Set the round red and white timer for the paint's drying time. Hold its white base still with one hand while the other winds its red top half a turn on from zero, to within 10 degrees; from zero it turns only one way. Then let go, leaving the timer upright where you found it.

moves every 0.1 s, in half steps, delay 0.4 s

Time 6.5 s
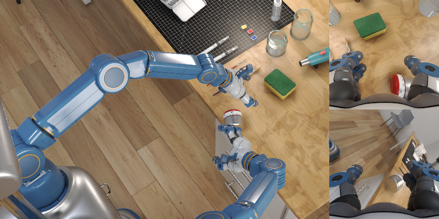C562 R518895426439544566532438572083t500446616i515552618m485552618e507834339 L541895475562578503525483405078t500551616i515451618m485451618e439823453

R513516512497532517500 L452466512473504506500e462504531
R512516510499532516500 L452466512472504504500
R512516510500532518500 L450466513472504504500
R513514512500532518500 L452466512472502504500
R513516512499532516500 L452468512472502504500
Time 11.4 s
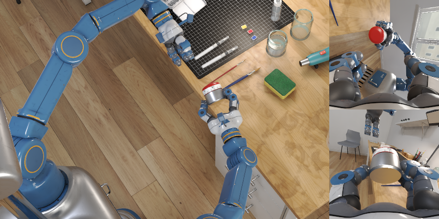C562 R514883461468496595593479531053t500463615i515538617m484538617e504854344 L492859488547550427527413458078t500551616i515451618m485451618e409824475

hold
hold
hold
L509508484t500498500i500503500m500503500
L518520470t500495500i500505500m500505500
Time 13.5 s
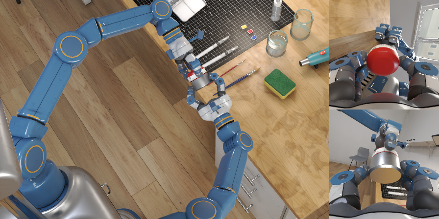C562 R504873468454478586588478541053t500462616i515538618m484538617e500856355 L499867477547550427521414454053t500538615i515462617m484464617e408825476

L498498498549552424500
L498498498549552424500e495522505
L498498500549552424500
L498500500549552424500
L498500498549552424500
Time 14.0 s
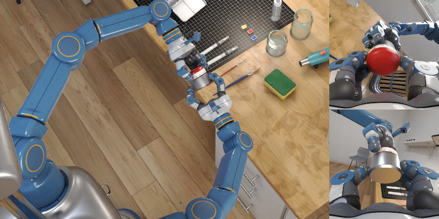C562 R504873468454478586588478541053t500462616i516538618m485538617e500856355 L498867477547550427450448431053t500538615i515462617m484464617e407829477

L498498498549554424500
L498498498550554426500
Re500502500 L498500500550552426500e500524500
L498500500549552424500
L498500500548550426500
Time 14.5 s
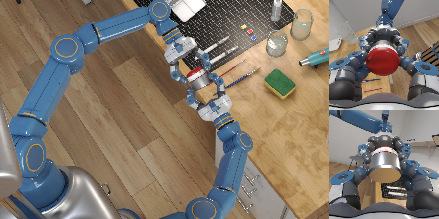C562 R504873468454478586588478541053t500462616i516538618m485538617e500856355 L498867477548550428412529462053t500538615i515462617m484464617e406834478

L498498498540542440500
Ri497489497 L498498498528530457500i500513497m503510498
L498498498513516477500
L498500498505506493500
hold
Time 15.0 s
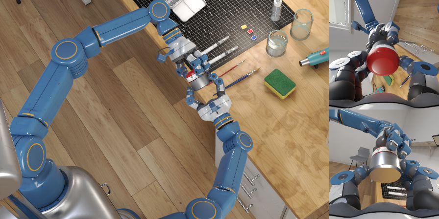C562 R504873468454478586588478542053t500462616i516538618m485538617e500856355 L499867478548550428453584527053t500538615i515462617m484464617e406839478

hold
L498498498492494512500
L498498498488488519500t500491498i500509498m502507499
L496498499491490514500t500497500i500503500m501502500
Lt500501500i500499500m500499500
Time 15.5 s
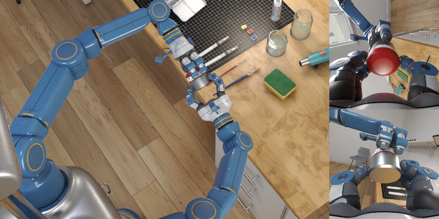C562 R504873468453478586588477542053t500462616i516537618m485538617e500856355 L499867478548550428476587544053t500538615i515462617m484464617e406841477

Lt500501500i500499500m500499500
Lt500502500i500498500m500498500
L498500498503492497500t500502500i500498500m501498500
L500500498509482492500t500506500i500495500m501494500
L497500497510476488500i500496500m502493500
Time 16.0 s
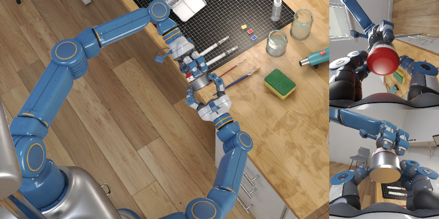C562 R504873468453478586588478542053t500462616i515537618m485538617e500856355 L499867478548550428466586537055t500539616i515461618m484463617e406840478

L497500497511472483500e420508517
L498498498513470483500m501497500
L496498499513470483500
L495500497513470483500
L497500497513470483500
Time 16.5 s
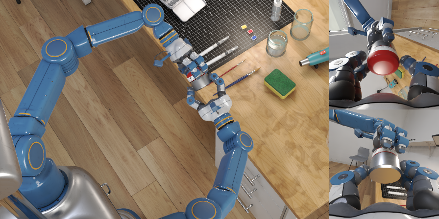C562 R504873468454478586588478542053t500462616i515538618m484538617e500856355 L498868477558550436467586538064t500544616i515457618m484458617e396840481

L500500498513472483500
L498500498513472483500t500497500i500503500m500503500
L497500497511474485500t500492500i500508500m500508500
L497498497510480488500t500488500i500512500m500512500
L500498498505488493500t500498500i500501500m500501500
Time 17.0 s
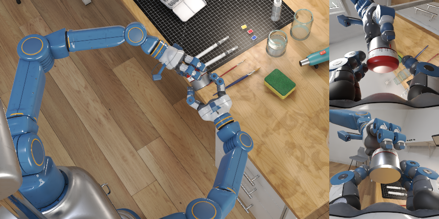C562 R504873468454478586588478541053t500462616i515538618m484538617e500856355 L498867477580545461470587540068t500546616i515456617m485455617e378839483

Lt500498499i500502499m500501499
Lt500494498i500505498m500504498
Lt500490497i500508498m500508498
Rt500510498i499492498m502492499 Lt500491498m500507499
Rt500503499i500497499m501497499 Lt500490498i499510498m500509499
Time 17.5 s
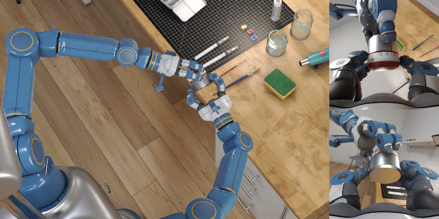C562 R504873468454478586588478541053t500462616i515538618m484538617e500857355 L498867476591537482473587542056t500540616i515461618m485461618e373829483

R502500498t500499500i500501500m500501500
Rt500499500i500501500m500501500 Lt500490498
Rt500499500i500502500m500502500
Rt500498500i500502500m500503500 L498498500
R501500496t500494500i500505500m501506500 L498496502502500500500
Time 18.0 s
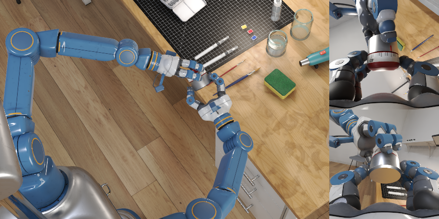C562 R504873468454478586588478542054t500461616i515538618m484538618e500856355 L498868476591537482472587542054t500538615i515461617m485462617e373829483

R511504475t500488500i500510500m501510500 L499490515507502503500
R524510452t500490500 L503488524513504505500
R536516431t500494500e517492453 L524498515522508509500
R542520419e516496450 L544510503529510512500
R547520416 L556520492532510514500
R545522415 L557522490532508516500e583456484
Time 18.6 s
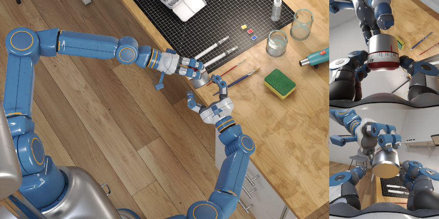C562 R506874464454478586588478541070t500453616i515545618m484545618e501857353 L498867479590539483471585545054t500539615i515462617m485462617e373829483

R543520415 L557522488532508516500e583458478
R542520417 L557524488534508513500
R537518426 L559524487534508513500
R530514440 L559522487534510515500i498510498m501508498
R518506468 L559522487532510516500
